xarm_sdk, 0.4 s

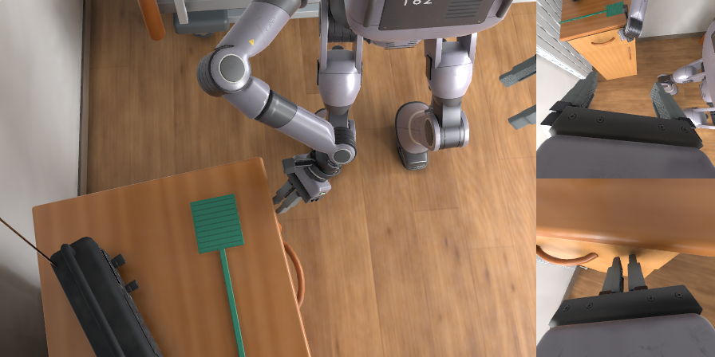R 453 -343 80, 32 -62 -71, -89 -46 -1, 14. L 390 88 393, 11 -74 -66, -96 10 -28, 94. Camera 938 -373 1536, -35 1 -94, 7 100 -2
right.set_servo_cartesian([452.9, -343.0, 80.1, -179.6, -44.4, -63.2])
right.set_gripper_position(126)
left.set_servo_cartesian([389.8, 88.3, 393.0, -157.4, -44.0, -112.3])
left.set_gripper_position(850)

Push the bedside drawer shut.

right.set_servo_cartesian([455.1, -356.3, 80.0, -179.7, -44.6, -63.3])
right.set_gripper_position(127)
left.set_servo_cartesian([389.8, 88.2, 392.9, -157.3, -44.0, -112.3])
